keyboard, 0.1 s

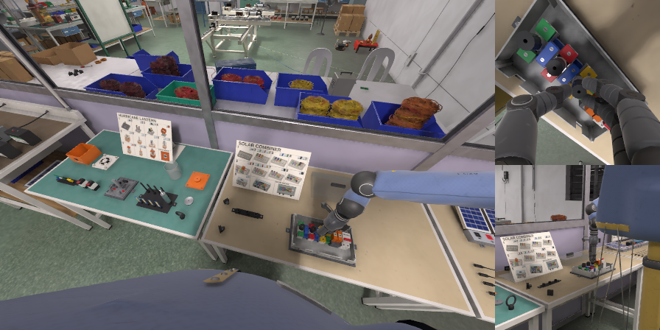R 371 812 268, 0 100 -1, 88 0 47, 14, tips 0 -20 177, 15 16 178, -15 17 178. Base. Camera 905, 0 77 64, 100 1 0

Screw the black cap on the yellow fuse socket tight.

> w1 e7 x14
